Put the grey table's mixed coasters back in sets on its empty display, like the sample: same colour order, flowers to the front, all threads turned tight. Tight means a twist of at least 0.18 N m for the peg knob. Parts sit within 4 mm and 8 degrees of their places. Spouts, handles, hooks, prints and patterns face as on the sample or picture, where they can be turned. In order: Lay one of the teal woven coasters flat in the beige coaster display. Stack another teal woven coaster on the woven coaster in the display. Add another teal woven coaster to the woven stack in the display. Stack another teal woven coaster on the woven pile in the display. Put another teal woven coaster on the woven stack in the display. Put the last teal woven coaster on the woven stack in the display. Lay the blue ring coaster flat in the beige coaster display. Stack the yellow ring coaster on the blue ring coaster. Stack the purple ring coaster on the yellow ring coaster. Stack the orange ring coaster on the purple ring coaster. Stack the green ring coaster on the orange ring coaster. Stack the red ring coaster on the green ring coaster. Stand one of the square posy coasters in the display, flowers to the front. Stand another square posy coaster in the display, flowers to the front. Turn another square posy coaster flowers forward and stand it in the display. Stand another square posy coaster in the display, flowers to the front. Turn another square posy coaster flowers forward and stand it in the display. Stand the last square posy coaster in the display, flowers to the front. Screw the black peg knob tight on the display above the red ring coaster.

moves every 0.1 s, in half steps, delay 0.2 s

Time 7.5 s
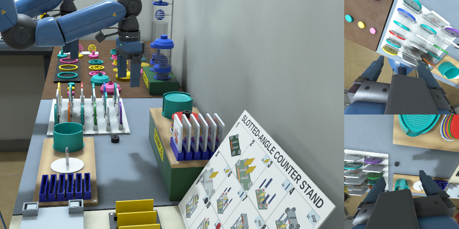C522 R468607582500600500546500411094e396565552 L408607655500600500547500412094e334572636

hold
B502504495
B506514481
B511527463
R500500506 L500502506 B516538448
B519544441
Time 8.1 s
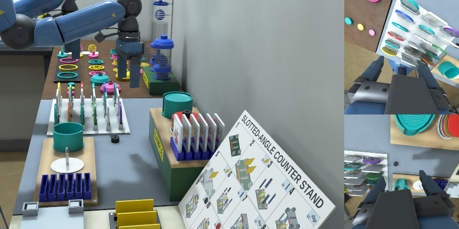C522 R468607578500600500541500409094e395565553 L412606654500600501541501409094e337572641

B520545439
B519541443
B515533453
B510522467
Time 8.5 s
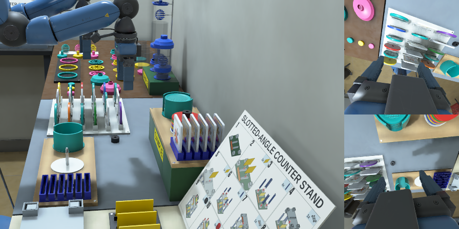C522 R466607573500600499524499403094e389565559 L424607658500600500524500403094e348572656

B504509485
hold
hold
hold
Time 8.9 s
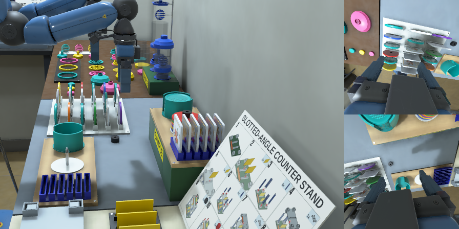C522 R466607570500600500518500402094e388565561 L430607657500600500519500402094e353572660

hold
hold
hold
hold
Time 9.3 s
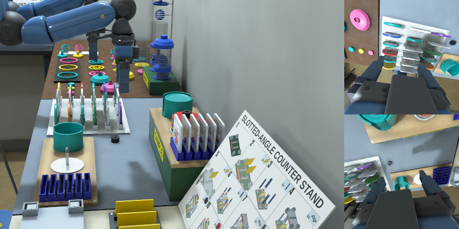C522 R465607569500600500518500402094e388565561 L429607656500600500519500402094e353572660

hold
hold
R493500504504504499500 L493502489499508496460
R487504512510512497500 L489510480496520493460
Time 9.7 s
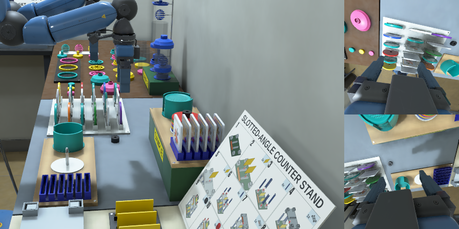C522 R466607569500600500518500402094e388565561 L429607656500600500519500402094e353572660

R477508521519520495500 L481520466491536490460
R468510527527528493500 L475524453490550484500
R462512529529532492500 L470528442489558480460
R461512531531534492500 L465528439487560481460
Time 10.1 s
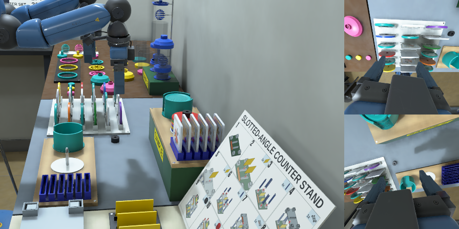C522 R461609573504599513504513401094e381569559 L425611649507600494493494400072e344575660

R463510531533534491500 L465528439487560481465
R463510531533534491500 L467530438487560481500
R465512532531534492500 L465530439487560481500
R465512530531534492500 L465530439487560481500
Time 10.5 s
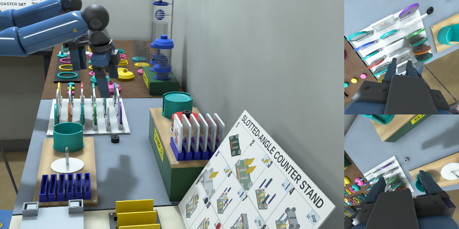C522 R453611580517593533481536409094e365575557 L418617636515596479448490415022e332577660

R465510530531534492500 L465528439487562481500
R464510528531534492500 L463528439487562483500
R466510528531532492500 L462530442487558483500
R470512527529530492500 L465530445487554483500
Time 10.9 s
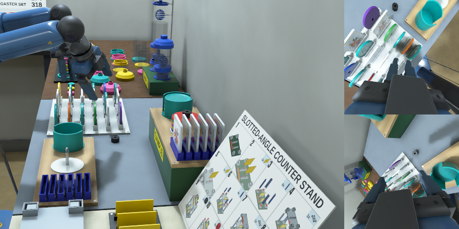C522 R445614587533582547462557428094e346578556 L410624622515591462414493449022e324578661

R482516526523524492500 L472532458490542486500
R494518522513514494500 L483532474494528491500
R502516516506506498500 L493528488497514497500
R506512509 L499520496
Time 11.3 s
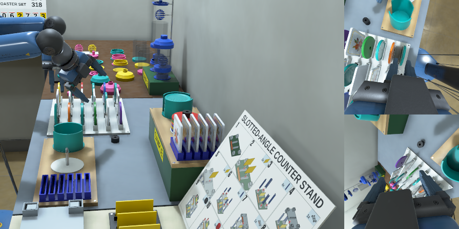C522 R441617592546571553454570446094e334578555 L403631613510587452402500480022e321578662

R503506505 L502508499
hold
hold
hold
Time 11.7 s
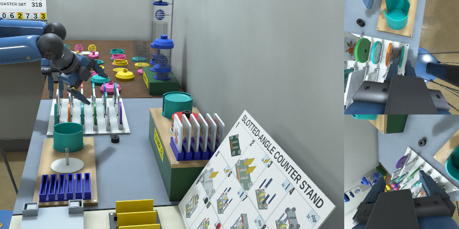C522 R441619594547571553453571447094e334578555 L404634612509587451402500481022e321578662

hold
L501514502
R502500499 L501528502
L499544502
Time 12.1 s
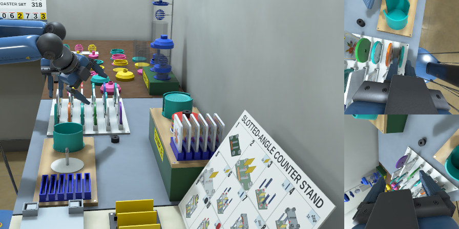C522 R441618594547571553453571447094e334578555 L403635612509587451402500481022e321578662

L499552502
L499542502
L499526502499500498478
L498512501
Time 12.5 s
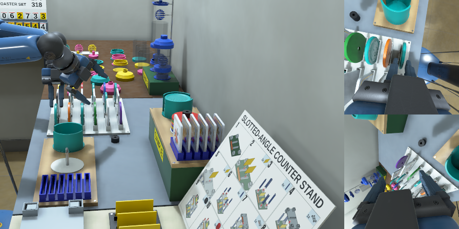C522 R441619594547571553453571447094e334578555 L403644613509587451402500481022e322578661

hold
hold
hold
hold
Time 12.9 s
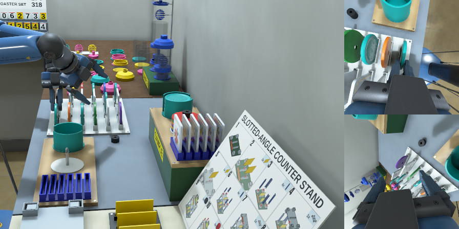C522 R441618594547571553453571447094e334578555 L403646613510587451402500481008e322578662

L500498500
L500486500
L500466500
L500434500
L502408499501500502500
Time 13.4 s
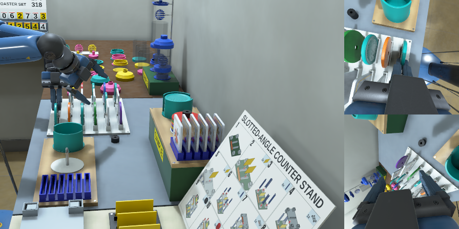C522 R441619594547571553453571447094e334578555 L403644613510587451402500481008e321578662

L512408497496494507500
L529422492490486515500
L552452486484476527500
L570484481479468537500
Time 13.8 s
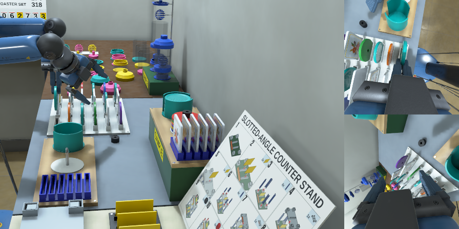C522 R441618594547571553453571447094e334578555 L405626612508586450403496478008e324578661

L582500480476464542500
L584502480476462544500
L584500480474460542500
L582500480476460542500
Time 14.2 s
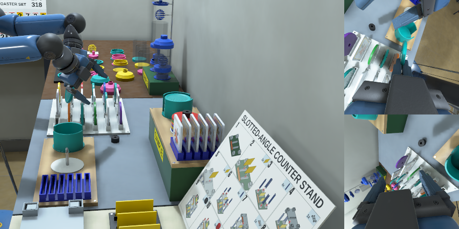C522 R442619594547571553453571447094e334578555 L421622608499578437416465459008e345575658

L574500482479464537500
L560496484483470529500
L533492485489480520500
L511488487494492510500
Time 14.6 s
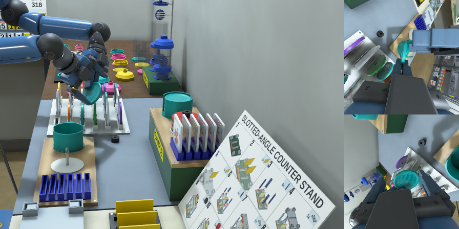C522 R441618594547571553453571447094e334578555 L438622604496565424445435448008e363568657

L497490490
L494492493
hold
hold
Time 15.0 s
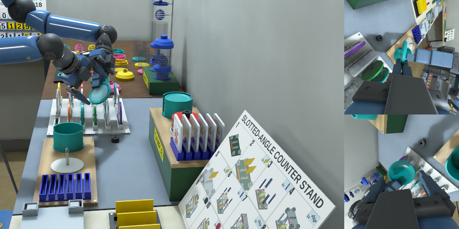C522 R441619594547571553453571447094e334578555 L440620602497562421453430447008e364567657

hold
R503504503
R504508507 L500500500500498500500
R507512511
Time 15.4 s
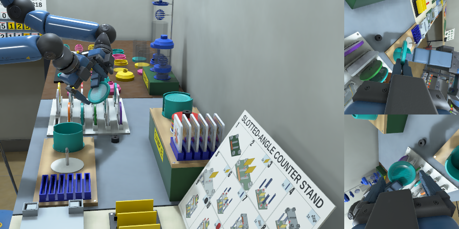C522 R442619594547571553453571447094e335578555 L440620601497562421453430447008e364567657

R509516512
R509516512
R506510509500500500460
R503504503500500500460
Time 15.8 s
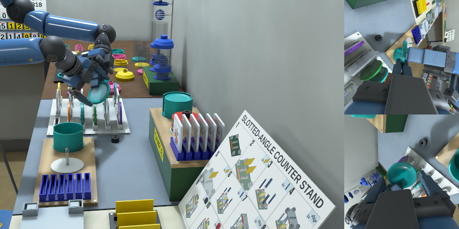C522 R443622596547571553453571447094e337578555 L440620601497562421453430446008e364567657

R502500499500500500460
hold
R498498501500500500460
R498498501500500500490
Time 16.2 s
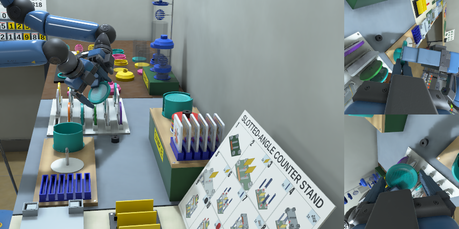C522 R444623597546571553453571447085e338578555 L440620601497562421453430446008e364567657

R500500500502500499490 L500500500500500500514
R500500500502500499490
L500498500
hold
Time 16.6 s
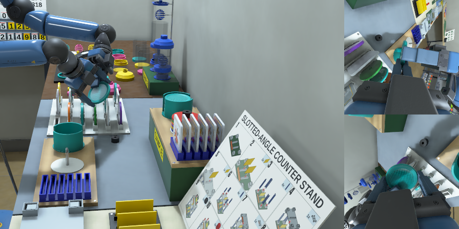C522 R444623597547571553453571447084e337578555 L440620601497562421453430446008e364567657

L499498502
R499502496 L499492511
R497506488499502502500 L498484523501504498500
R491514473494510510500 L492486533506510490500
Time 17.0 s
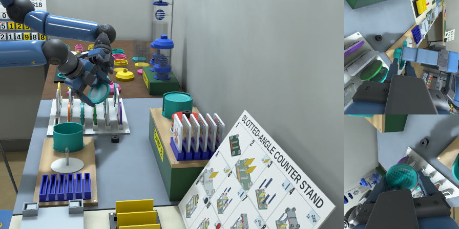C522 R444623597547570554453571447084e337578555 L440620602497562421453430447022e364568657

R483522459490518517500 L485492537511516480500
R471524448483528529500 L477506529515526471500
R463524439479536539500 L471518522520532466500
R460524436476540542500 L468526519521534463500
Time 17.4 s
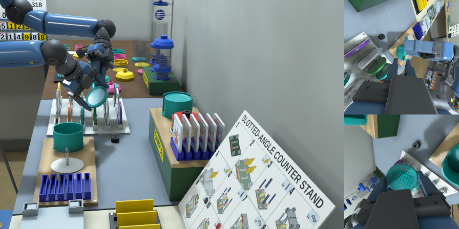C522 R441627590544577545442563449084e336578555 L438617609497566425441439448022e360570659

R458526435475542544500 L469526517523534463500
R456524435475542544500 L471526516523534463500
R456522435476540544500 L472526518521534463500
R460522444479536539500 L474526517521534463500
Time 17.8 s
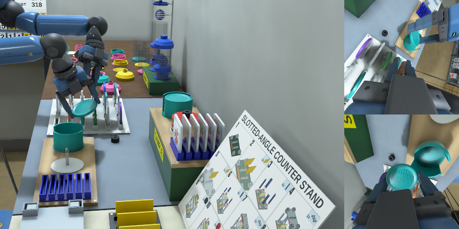C522 R432632576526595519413532463084e338578555 L431623613500578438415467459022e351573658

R467522455482530534500 L477526514518530466500
R480524470489520522500 L482528511513522478500
R490524486494510510500 L489530505509512487500
R497520497 L494524502504504493500
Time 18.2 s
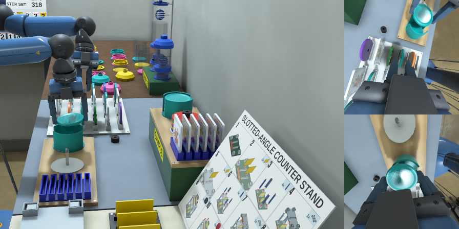C522 R425637565503600502401503484084e344578556 L426629616508586449403495478022e342576659

R500512500 L498516501
L501508502500500500500
hold
R498500501
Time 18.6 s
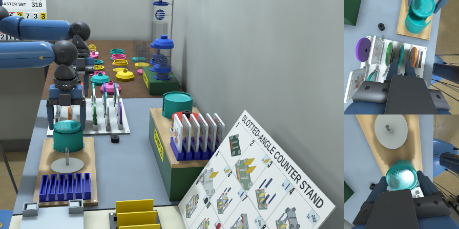C522 R424641564500600500401500487084e344578556 L425634617510587451402500481022e340576659

hold
R500500500 L500500500
R502504499 L500506500
R502512499 L500516500
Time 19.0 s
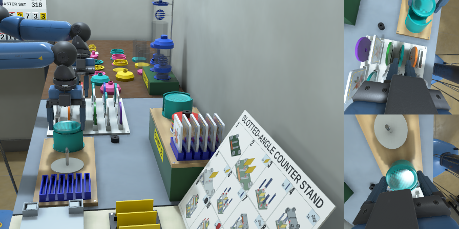C522 R424641564500600500401500487084e344578556 L425634617510587451402500481022e340576659

R501526498 L502530499
R499542498 L501540498
R499568498 L501542498
R499594498 L506540498
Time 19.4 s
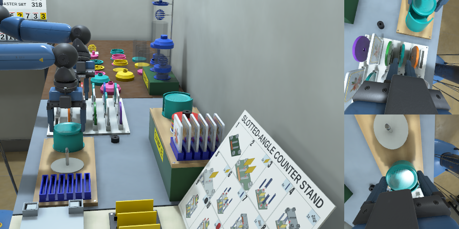C522 R424643564500600500401500487084e345578556 L425638617510587451402500481022e342575658

R510506497501500502500 L512490497
hold
hold
hold
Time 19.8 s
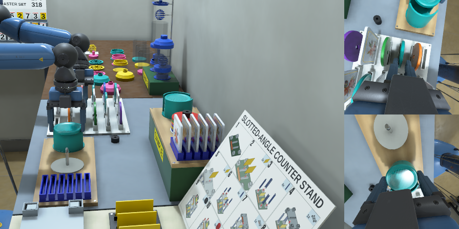C522 R425643563500600499401500487084e346578556 L425640617510587451402501481022e342576658

hold
R496502499
R498502499
R500500500
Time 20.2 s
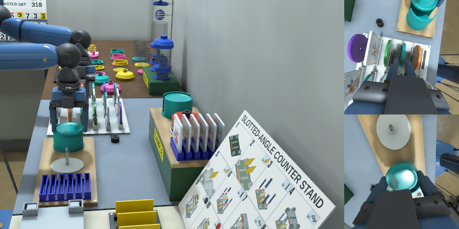C522 R426643563500600499401499487084e346578556 L425640617510587451402500481022e342576658

R498496501
R497492505
R493490512
R489490520502500499500
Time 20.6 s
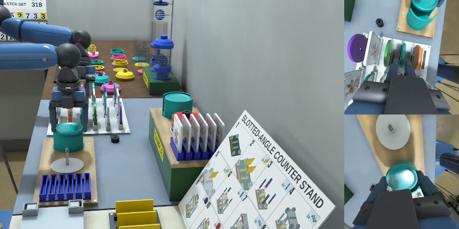C522 R425642563499600499401499487084e346578556 L425640617509587451402500481022e342576658

R489494520
R492498517
R496500509
R499500502
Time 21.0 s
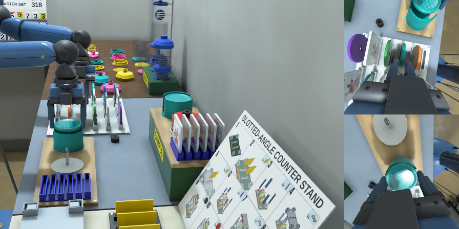C522 R423641567500600500401500487084e344578556 L425640617510587451402500481022e342576658

hold
R499500498499498498500 L500500500
hold
R498500501500500500500
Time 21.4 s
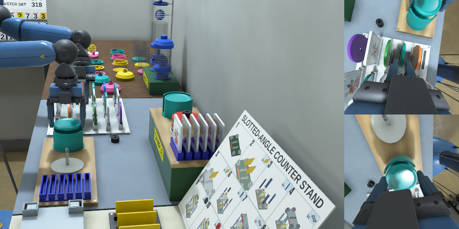C522 R423641568500600500401500486084e344578556 L425640617510587451402500481022e342576658

hold
R502504499 L500504500
R504512499 L500508500
R502528499 L500514500
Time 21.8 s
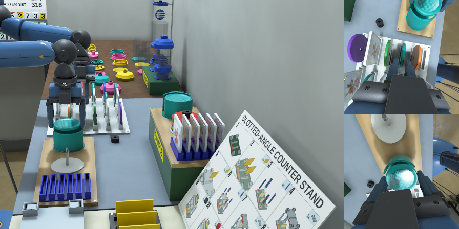C522 R423641568500600500401500486084e344578556 L425641617510587451402500481022e342576658

R502542499 L499520498
R500554500 L499518498
R500560500 L498514501
R500546500 L500510500
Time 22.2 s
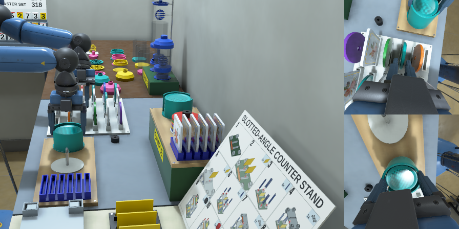C522 R423650568500600500401500486084e345578556 L425644617509587451402500481022e343575658

R500526500501500498510 L500508500500500500478
R500510500
R498502501500500500500
hold
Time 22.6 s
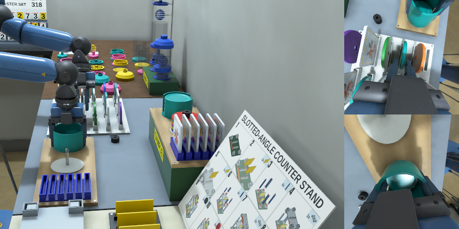C522 R423657568501600501401501486087e346578557 L425646617509587451402500481022e343575658

hold
hold
R498498501 L500496500
R498484499 L500486500
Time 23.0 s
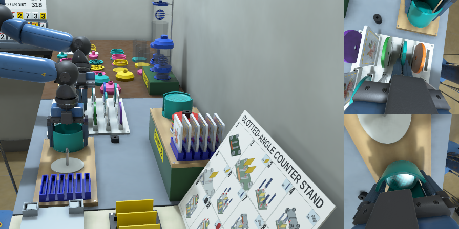C522 R423657568500600500401500486093e347578557 L425646617509587451402500481008e343575658

R500462500 L500474500
R501430502501498498500 L503458497497494505500
R503408505504494493500 L508446492493490512500
R510410514508484483500 L517452485487482522500
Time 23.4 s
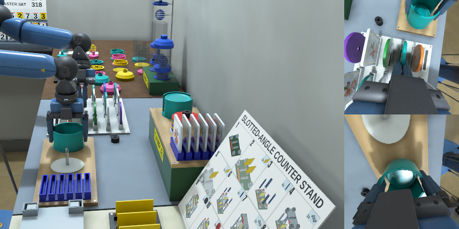C522 R423648568501600501401501486094e344578556 L425641616509586451402499480008e342575658

R517420524514474474500 L523464479481472530500
R521432534520466466500 L529470476478468535500
R524438537523462461500 L531474475479468537500
R525438539524460458500 L531474475479468537500
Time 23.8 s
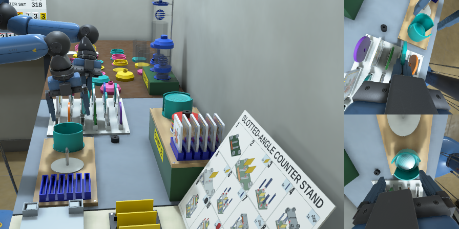C522 R427631573519597513407522469094e337578555 L430632612502581441410475463008e351573658

R523436539524460456500 L531474475479466537500
R523438539522460457500 L531474475479466537500
R521442540521462461500 L531474475479468537500
R523460539518470468500 L525474479483472529500
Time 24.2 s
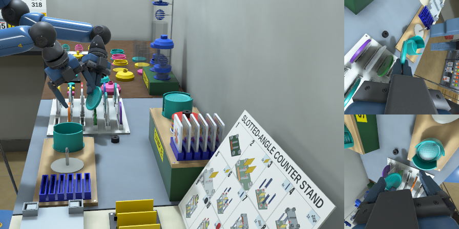C522 R432617582540583537432555451094e329577555 L437626607497570428433445450008e361569657

R527486538514478476500 L518476481487478522500
R529514538509488487500 L506482484491488513500
R526532535503496495500 L499486488
R519530524 L494490493
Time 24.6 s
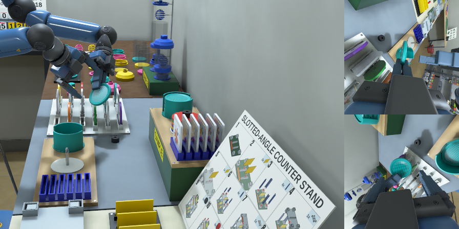C522 R438613590547571553453571447094e331577555 L441621602497561421453430447008e365567657

R512520515 L495492495500500500500
R506508507
R501502502
hold
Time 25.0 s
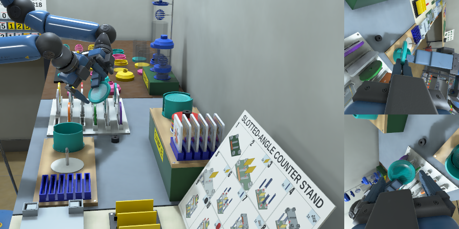C522 R441618594547570553453571447094e334578555 L440620601497561421453429447008e364567657

hold
R502504501
R505508505
R509514510
R511518511
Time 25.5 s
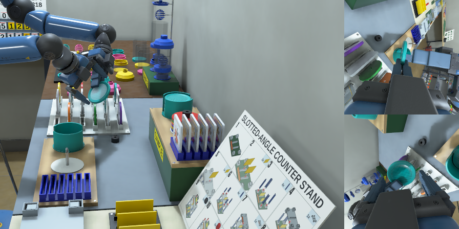C522 R442619594547570553453571447094e334578555 L440620601497561421453429447008e364567657

R511514510
R508508506500498500460
R503504503500498500460
R501500502500500500460
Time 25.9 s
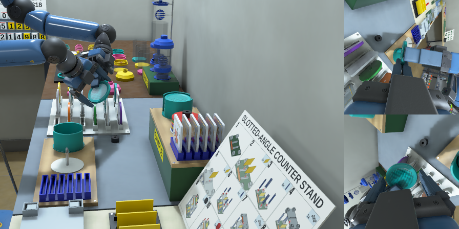C522 R444622597547570554454571447094e337578555 L440620601497561421453429447008e364567657

R498500501500500500460
R498500501500500500490
R500500500500500500490
R500500500500500500490 L500498500500500500514
hold
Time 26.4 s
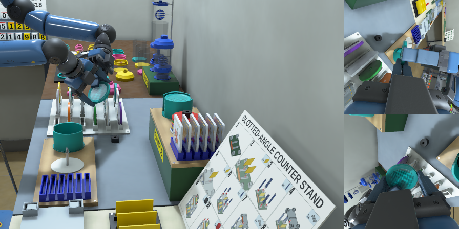C522 R444622597546570554454571447084e337578555 L440620601497561421453429447008e364567657

hold
hold
L499498502
R499502496 L499492513
R497506488499502502500 L501486527501502498500
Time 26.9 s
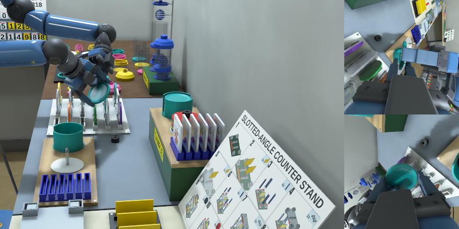C522 R444623597546571554454571447084e337578555 L440620601497561421453429447022e364567657

R491514475494510510500 L501486549506510490500
R482520465490518517500 L500492568511518480500
R471524454485528529500 L498506577517524473500
R463526448479536539500 L498520579520530466500
